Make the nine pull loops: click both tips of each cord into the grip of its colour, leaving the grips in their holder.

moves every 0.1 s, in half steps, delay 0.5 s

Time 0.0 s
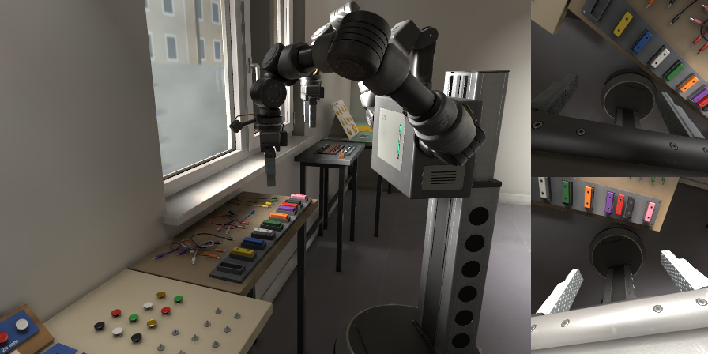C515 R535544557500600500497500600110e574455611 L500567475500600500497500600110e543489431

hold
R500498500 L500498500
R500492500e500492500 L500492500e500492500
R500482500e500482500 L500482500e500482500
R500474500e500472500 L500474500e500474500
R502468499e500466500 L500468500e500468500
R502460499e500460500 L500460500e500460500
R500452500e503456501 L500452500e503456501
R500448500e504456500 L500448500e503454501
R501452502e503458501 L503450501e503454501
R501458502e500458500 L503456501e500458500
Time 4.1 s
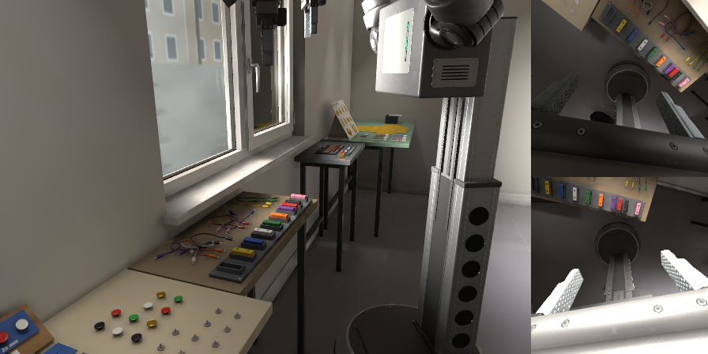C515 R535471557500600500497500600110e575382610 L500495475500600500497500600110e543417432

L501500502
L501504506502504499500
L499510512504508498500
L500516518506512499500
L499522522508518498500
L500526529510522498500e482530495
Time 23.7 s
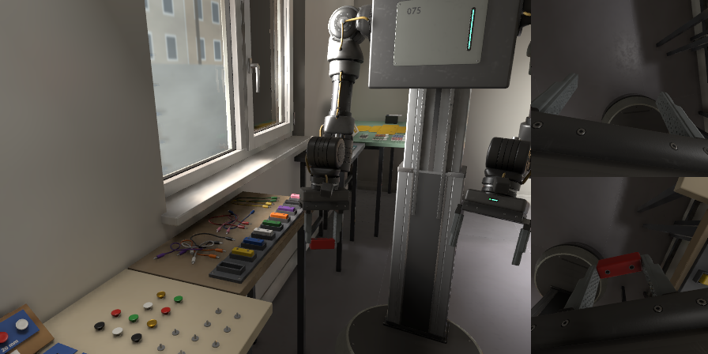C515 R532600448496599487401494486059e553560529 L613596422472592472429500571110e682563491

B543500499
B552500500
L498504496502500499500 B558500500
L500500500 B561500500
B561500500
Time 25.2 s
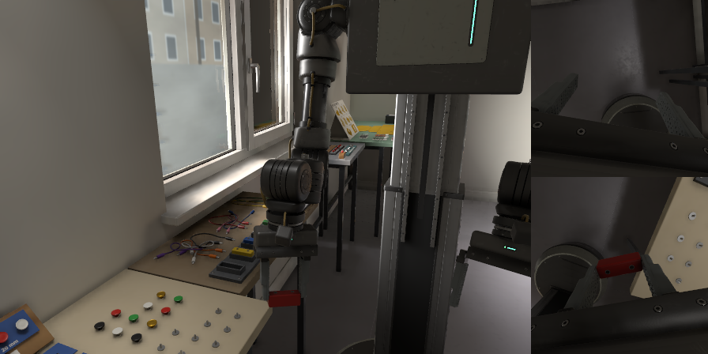C515 R504601393496599487401495485059e525560474 L585597367473592473429500570110e654563437

B501500443
B500500435
R501498502 B500500430
R502498504 L501498502 B500500427
B500500430
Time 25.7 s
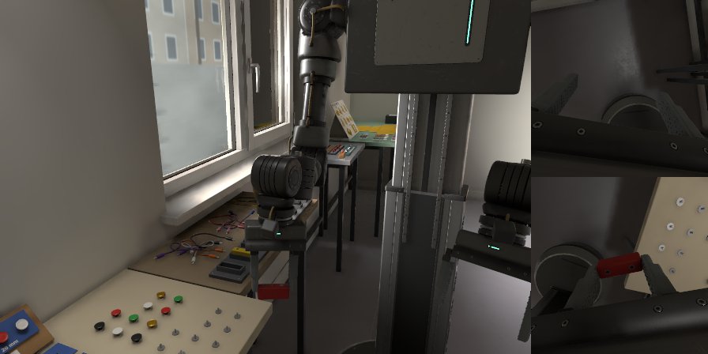C515 R496600404495599488400494496059e524560482 L575596370470592475436500577110e649563432

B500500433
B500500439
B500500448
B500500460
B500500473
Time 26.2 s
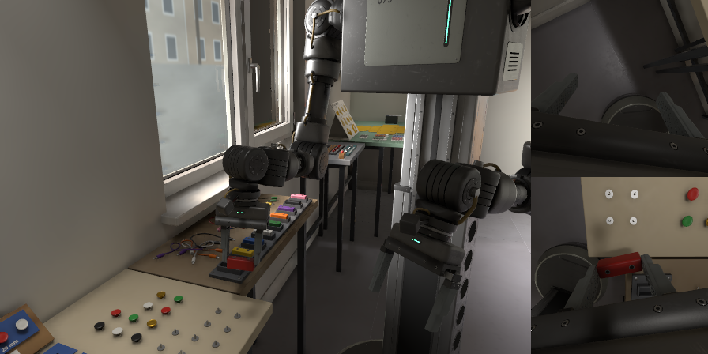C515 R480600434492599489403494522059e528560501 L547596380464592484458500591110e635563420

R501500497 L502500499 B500500487
R500500496 L504500498
hold
hold
hold
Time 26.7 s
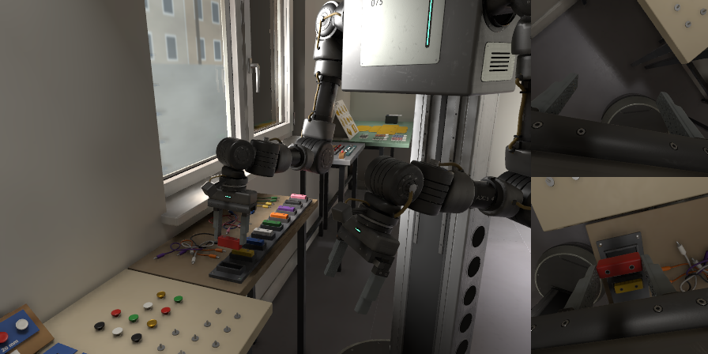C515 R474600456490599491408494539059e533560514 L530596391462592490475500597110e624563415

hold
R500510500501500497500
R500520500505500496500
R501534497509500491500
R499544498510500489500
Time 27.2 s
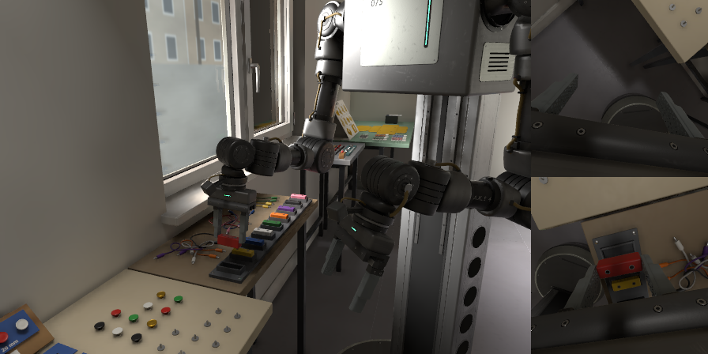C515 R474600456490599491408494540059e533560514 L530596392462592491475500597110e624563415

R499544498508500489500
R500538500507498492500
R500528500
R500518500
R502512499
